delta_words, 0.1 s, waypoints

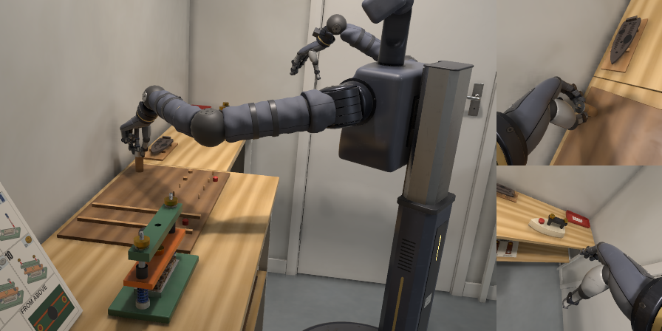R 239 342 2043, 0 100 0, -77 0 63, 96, tips 15 -12 123, 21 106 124, 4 106 125, -13 107 122, -28 104 102. L -316 543 1610, 0 100 0, 72 0 -70, 20, tips 15 -29 124, 24 -64 125, 7 -65 125, -10 -40 64, -21 -40 57. Base. Camera 621, 2 33 94, 100 -6 0

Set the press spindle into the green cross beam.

R right 0 tipaway 0 L up 9 close 15t501484496i498509498m500506498r500500498l501500499
